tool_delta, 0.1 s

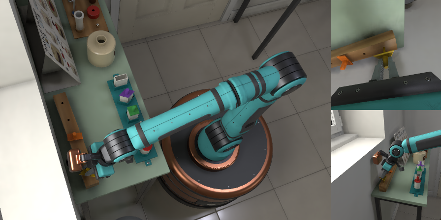R -56 1294 298, -44 89 -14, 32 0 -95, 14. Camera 1401, 15 91 38, 99 -16 0

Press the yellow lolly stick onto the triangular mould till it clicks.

R484495448500500500493
